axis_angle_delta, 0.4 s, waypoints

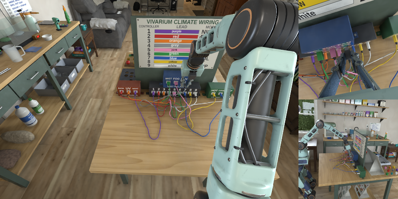R 671 -42 150, 37 0 -93, 1 -100 0, 17. Base. Camera 2 139 669, 72 3 -70, 4 -100 0

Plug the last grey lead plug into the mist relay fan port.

position: 0.1 0.0 -0.2; rotation: 0.28 -0.56 -0.78 0.5; gripper: 0.0
